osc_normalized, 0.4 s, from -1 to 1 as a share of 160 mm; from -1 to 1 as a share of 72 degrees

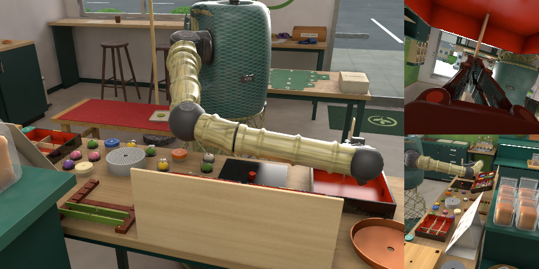R 691 118 959, -79 53 -29, -56 -83 0, 3. Base. Camera 1458 -631 1460, -86 29 -42, 33 94 -1

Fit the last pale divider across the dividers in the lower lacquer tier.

[-0.008, -0.039, 0.210, -0.027, -0.034, 0.007, 1.00, 0.000, 0.000, 0.000]
